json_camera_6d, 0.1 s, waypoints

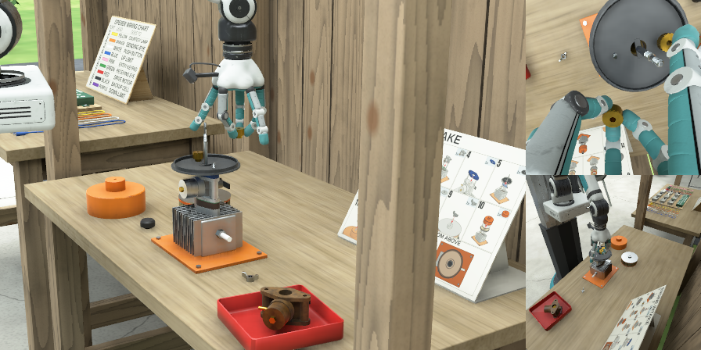R -50 -93 1706, 0 96 28, 62 -22 75, 16, tips 0 -16 147, 95 -31 143, 9 13 147, -10 13 146, -90 -30 145. Base. Camera 1395, 0 -96 -28
{"arm": {"position": [-0.050, -0.093, 1.706], "rotation": [-0.781, -0.173, 0.601, 0.625, -0.222, 0.748], "gripper": 0.016, "thumb": [0.000, -0.016, 0.147], "index": [0.095, -0.031, 0.143], "middle": [0.009, 0.013, 0.147], "ring": [-0.010, 0.013, 0.146], "little": [-0.090, -0.030, 0.145]}, "base": [0.000, 0.000, 0.000]}

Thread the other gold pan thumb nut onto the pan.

{"arm": {"position": [-0.088, -0.080, 1.701], "rotation": [-0.788, -0.176, 0.590, 0.615, -0.218, 0.758], "gripper": 0.002, "thumb": [0.000, -0.005, 0.141], "index": [0.100, -0.033, 0.140], "middle": [0.004, 0.005, 0.143], "ring": [-0.004, 0.007, 0.142], "little": [-0.089, -0.029, 0.145]}, "base": [0.000, 0.000, 0.000]}
